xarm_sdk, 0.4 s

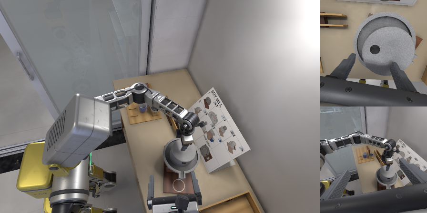R 383 -150 568, 16 89 -42, 97 -7 21, 110. L 535 118 220, 0 0 -100, 1 -100 0, 77. Base. Camera 259 -297 1162, 17 55 -81, 98 -14 11
right.set_servo_cartesian([382.7, -149.5, 567.8, 153.0, -62.0, 110.0])
right.set_gripper_position(850)
left.set_servo_cartesian([535.2, 117.6, 220.4, 180.0, -0.3, 0.6])
left.set_gripper_position(598)
base.move(0.0, 0.0, 0.0)

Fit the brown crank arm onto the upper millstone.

right.set_servo_cartesian([382.4, -149.9, 568.1, 153.0, -62.0, 110.0])
left.set_servo_cartesian([516.5, 210.9, 222.5, 180.1, -0.1, 17.8])
left.set_gripper_position(293)
base.move(-0.1, 0.0, 0.0)
